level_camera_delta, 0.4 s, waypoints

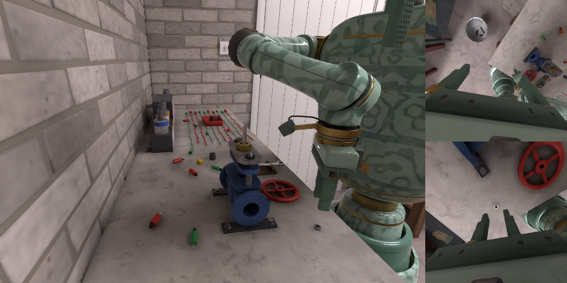R 216 259 372, -1 100 0, 24 0 97, 32. L 198 -22 174, 0 100 0, -48 0 87, 110. Base. Camera 334, 0 35 94, 100 0 0

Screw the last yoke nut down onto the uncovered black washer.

R502543499500488499500 L500500500 B500500500
